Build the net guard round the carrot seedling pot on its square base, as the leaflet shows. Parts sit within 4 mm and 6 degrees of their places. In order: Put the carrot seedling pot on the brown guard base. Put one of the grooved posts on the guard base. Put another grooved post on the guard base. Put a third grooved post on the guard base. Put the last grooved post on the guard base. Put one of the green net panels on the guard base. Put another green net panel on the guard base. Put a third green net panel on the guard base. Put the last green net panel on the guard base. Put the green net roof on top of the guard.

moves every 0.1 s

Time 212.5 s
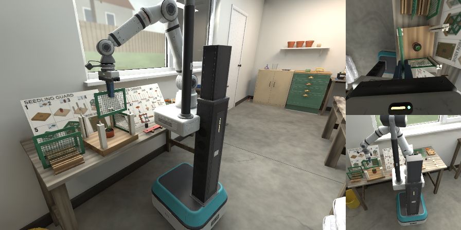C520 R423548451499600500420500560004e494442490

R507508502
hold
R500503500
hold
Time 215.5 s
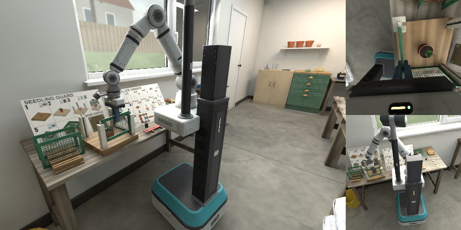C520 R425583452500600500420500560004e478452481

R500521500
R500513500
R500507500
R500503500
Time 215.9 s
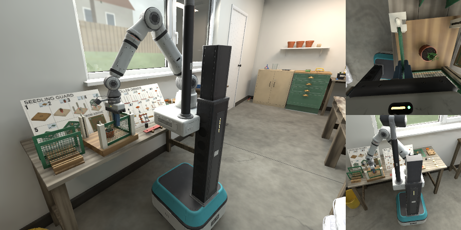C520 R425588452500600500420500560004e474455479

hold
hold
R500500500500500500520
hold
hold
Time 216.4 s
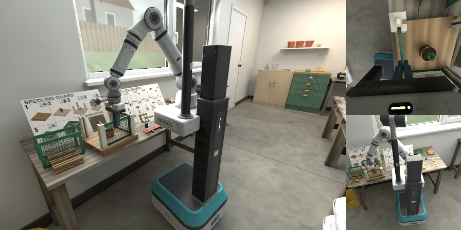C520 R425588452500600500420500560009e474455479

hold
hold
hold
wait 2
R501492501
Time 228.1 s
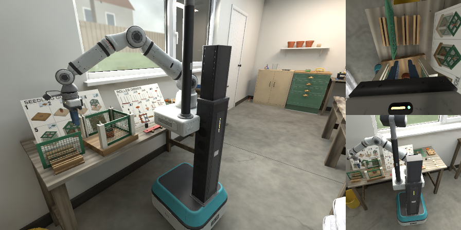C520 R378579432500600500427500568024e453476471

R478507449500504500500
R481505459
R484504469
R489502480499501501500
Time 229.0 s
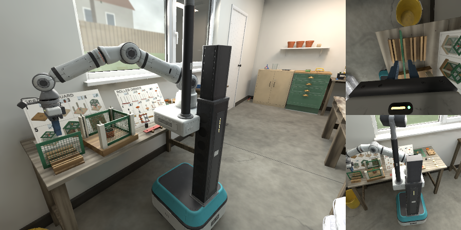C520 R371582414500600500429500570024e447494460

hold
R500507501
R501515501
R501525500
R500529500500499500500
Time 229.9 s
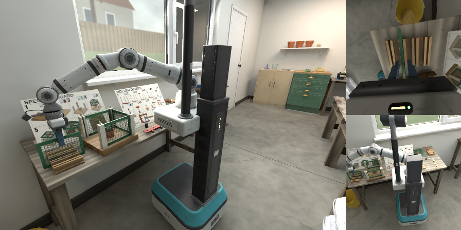C520 R371595414500600500429500570017e445500458

R500501500
hold
hold
hold
hold
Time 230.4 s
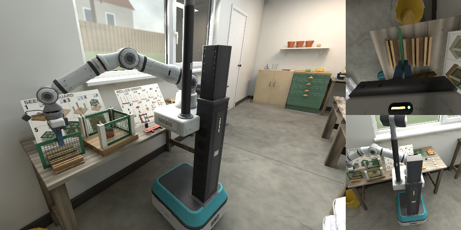C520 R371595414500600500429500570004e445500458

R500492500
R500482501
R501466502500505500500
R503456504500511500500
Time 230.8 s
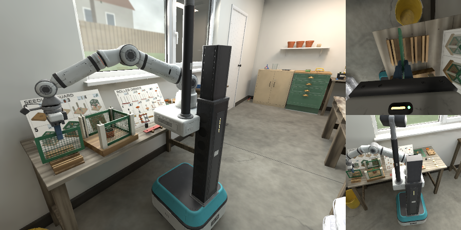C520 R371586415500600500432500573004e446497459

R505453508500521500500
R509457512500529499500
R512462517500533499500
R514465520500534500500
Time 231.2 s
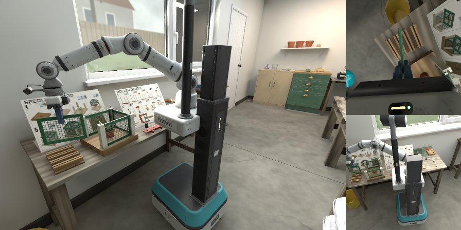C520 R375569420500600500466500594004e451484464

R516468524500534500500
R518470526500535500500
R519473528500535499500
R520474529500534499500
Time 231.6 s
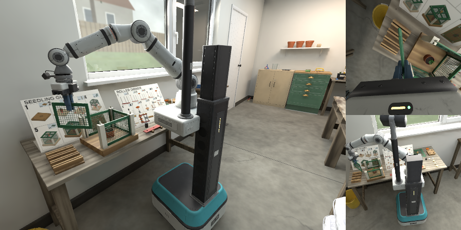C520 R382557431500600500515500599004e459470471

R520477530500534499500
R520478530500533500500
R520482529500527500500
R518487526500520500500
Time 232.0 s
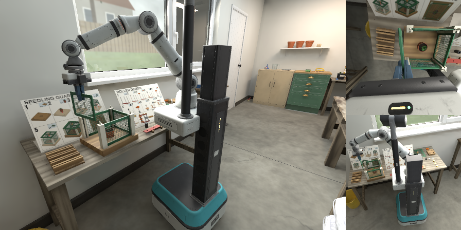C520 R389549443499600500554501584004e468458480

R512497518500511499500
R506504509
hold
hold
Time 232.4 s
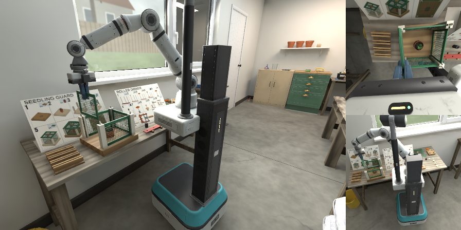C520 R391549447500600500560500580004e470456483

R500500500
hold
hold
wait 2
R500502500
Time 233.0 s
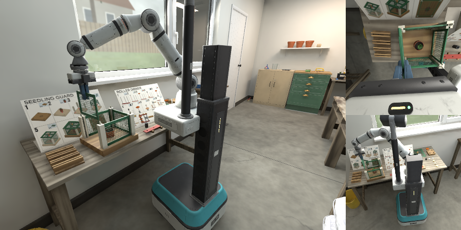C520 R391550447500600500559500580004e470456483

R500504500
R500506501500501500500
R500506501
R500506501
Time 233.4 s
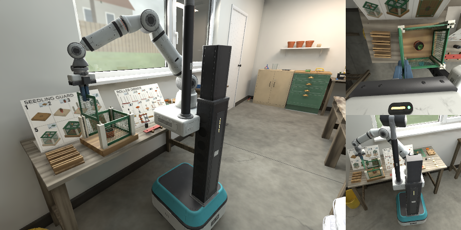C520 R391552447500600500560500580004e470456482

R500506500
R500506500
R500505500
R500505500
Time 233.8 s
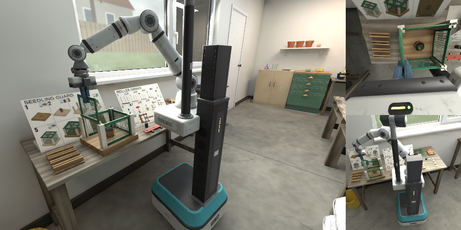C520 R391554447500600500560500580004e469457482

R500505500
R500506500
hold
hold
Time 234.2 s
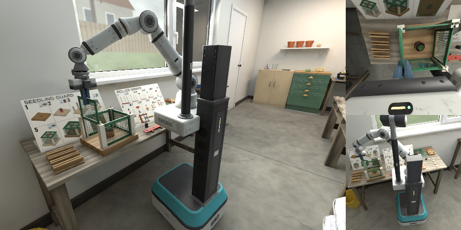C520 R391556447500600500560500580004e468458482

hold
R500506500
R500514500
R500525500
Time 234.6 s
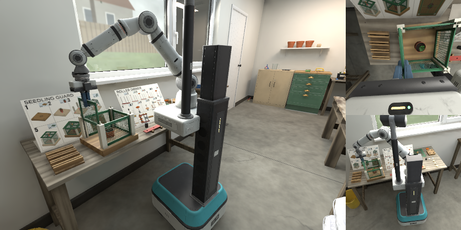C520 R391560447500600500560500580004e467458481

R500533500
R500539500
R500540500
R500538500500500501500
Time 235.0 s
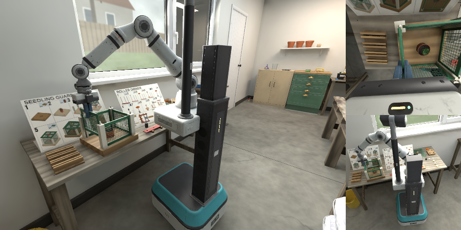C520 R391576447500600500560500580004e462463479

R500535500
R500528500
R500521500
R500513500
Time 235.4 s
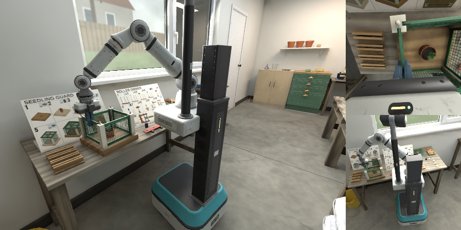C520 R391587447500600500560500580004e457468477

R500508500
hold
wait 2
R500500500500500500520
hold
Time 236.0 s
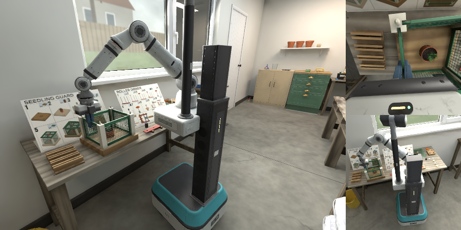C520 R391588447499600500560500580004e457469476

hold
hold
hold
hold
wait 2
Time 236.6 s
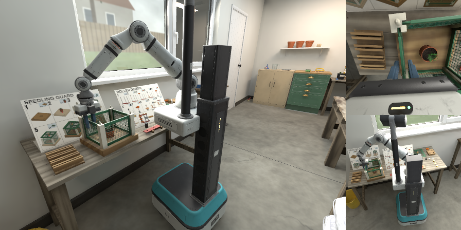C520 R391588447500600500560500580024e457469476

R500492500
R500482501
R501464502
R503451506500500500522
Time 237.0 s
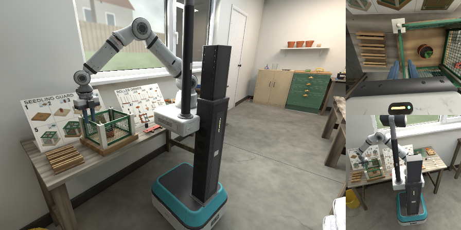C520 R391578448499600500560500580024e460466478

R507443516
R511444529
R516450541
R519458550
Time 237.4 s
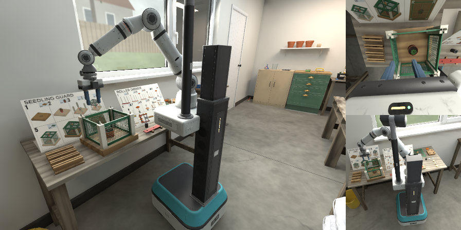C520 R396557461499600500560501580046e471454487

R521468556
R522476560
R523483562501501499500
R523486564
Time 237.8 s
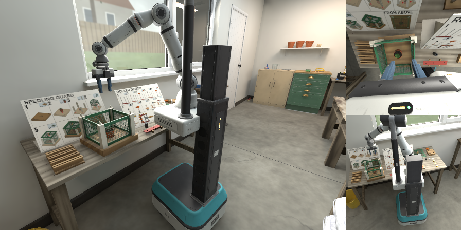C520 R404547485499600500561501580046e484445499

R523490565
R523493565
R523495565500501500500
R523497565
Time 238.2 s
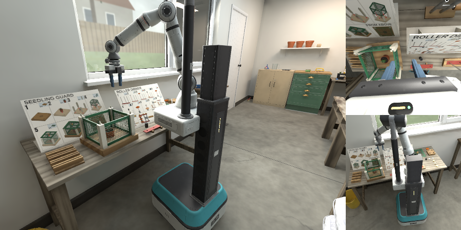C520 R413544512499600499561501579046e494441508

R523499566501501499500
R523500566
R522501566
R523501566501501500500
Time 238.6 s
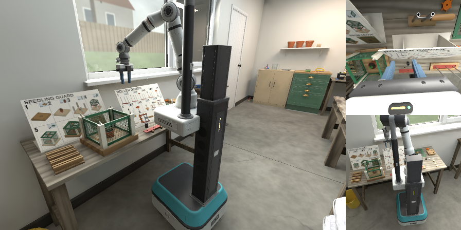C520 R420544535500600499562501579046e499440514

R523502566
R523503566
R523505566
R524508566501501500500
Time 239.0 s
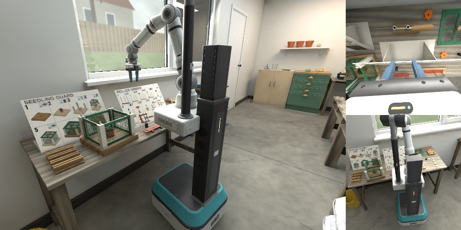C520 R430545565499600499563501578046e499440522

R525512565
R525516564
R525520562501501499500
R526524560
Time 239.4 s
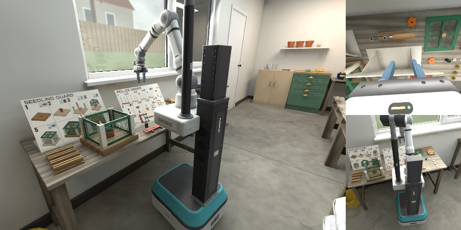C520 R439551591500600499564501577046e496444534

R527529558
R527533557
R527537554501501500500
R527540551
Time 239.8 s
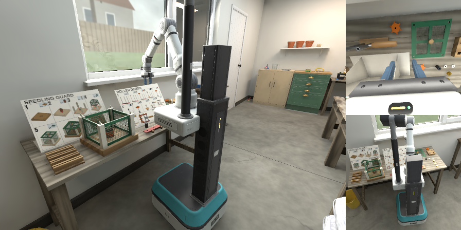C520 R449565613499600499565501576046e493451549

R527544548
R526547545
R525551542
R525553538501501499500
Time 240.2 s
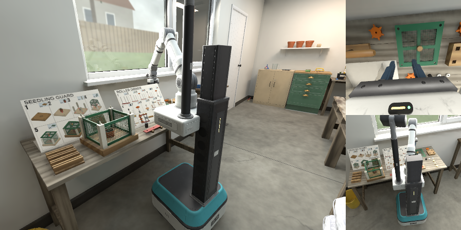C520 R459584631500600499565501576046e492462567

R523551533
R521548528
R517540522
R513532517
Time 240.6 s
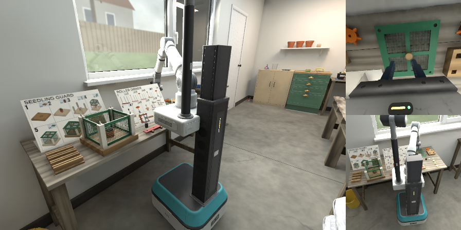C520 R467601642500600499565501576046e492476581

R508521512
R506513507
R503506503
hold
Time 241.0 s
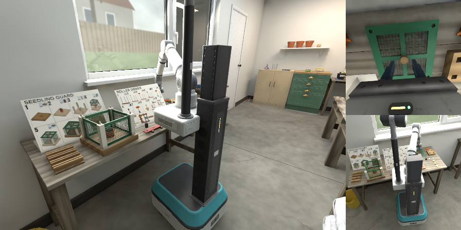C520 R469606645500600500565500576046e493481585

hold
hold
hold
R502506500
R503514500
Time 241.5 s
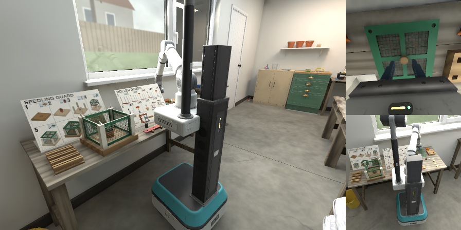C520 R469608645500600500565500576046e493481585

R503523499
R501527499
R500522500
R500514500500500500460
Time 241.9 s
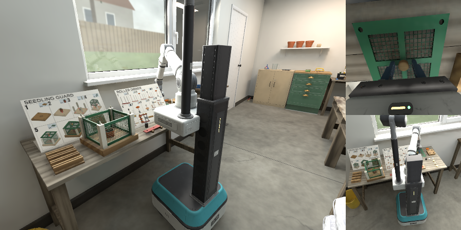C520 R469617645500600499565500576046e492487588

R500507500501500501460
R500503500501500501460
R500501500500500500463
hold
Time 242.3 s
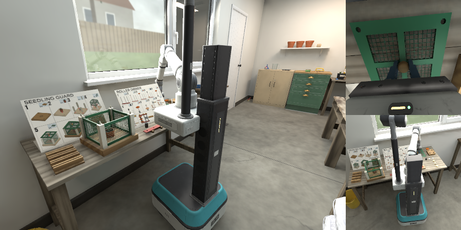C520 R469619645500600500565500576027e491488589

hold
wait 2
R500491500
R501481500
R502462500
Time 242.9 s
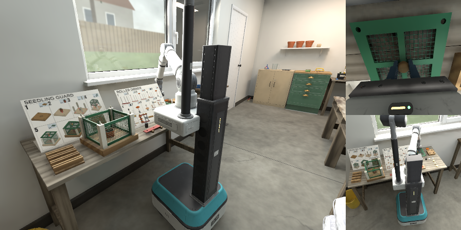C520 R470614645500600500565500576027e492486588

R505448499
R510436499
R515432499
R518432499
